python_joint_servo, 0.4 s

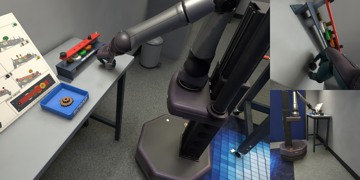R joints -77 21 -61 117 -38 34 50, 489 50 837, -6 -45 -89, 99 -14 0, 24, tips 15 20 124, 15 74 126, 6 43 74, -10 40 66, -22 40 59. Torso joints 492. Base. Camera 230 742 1357, 11 -73 -68, -96 -25 10
arm.servo_j([-1.349, 0.368, -1.062, 2.038, -0.666, 0.599, 0.871])
arm.gripper.move(0.024)
arm.move_thumb(0.015, 0.020, 0.124)
arm.move_index(0.015, 0.074, 0.126)
arm.move_middle(0.006, 0.043, 0.074)
arm.move_ring(-0.010, 0.040, 0.066)
arm.move_little(-0.022, 0.040, 0.059)
torso.move(0.492)
base.move(0.000, 0.000, 0.000)

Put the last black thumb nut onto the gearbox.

arm.servo_j([-1.385, 0.601, -1.032, 1.956, -0.712, 0.769, 0.867])
arm.move_thumb(0.015, 0.019, 0.124)
